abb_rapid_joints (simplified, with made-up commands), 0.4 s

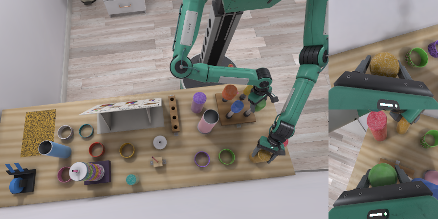R joints 59 21 -87 100 -138 72 52, 559 29 966, 34 20 -92, 51 -86 0, 68. L joints 54 3 -63 40 -134 39 6, 819 16 877, 52 -29 -80, -48 -88 1, 73. Torso joints 820. Base. Camera 871 -460 1975, -33 -1 -95, 10 99 -4
T_ROB_R: MoveAbsJ [59.3,20.7,-86.8,100.2,-137.9,72.5,52.2], v10, fine, tool0;
T_ROB_R: g_MoveTo 68.1;
T_ROB_L: MoveAbsJ [53.6,3.4,-63.3,39.6,-134.0,38.8,6.1], v10, fine, tool0;
T_ROB_L: g_MoveTo 73.1;
Set_torso [820.3];
Set_base [0.0,0.0,0.0];

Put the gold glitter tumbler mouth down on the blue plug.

T_ROB_R: MoveAbsJ [59.6,20.8,-86.6,100.7,-137.5,72.9,52.3], v10, fine, tool0;
T_ROB_R: g_MoveTo 79.8;
T_ROB_L: MoveAbsJ [53.9,3.8,-63.4,40.6,-134.2,39.6,6.7], v10, fine, tool0;
T_ROB_L: g_MoveTo 57.8;
Set_base [0.1,-0.1,0.0];
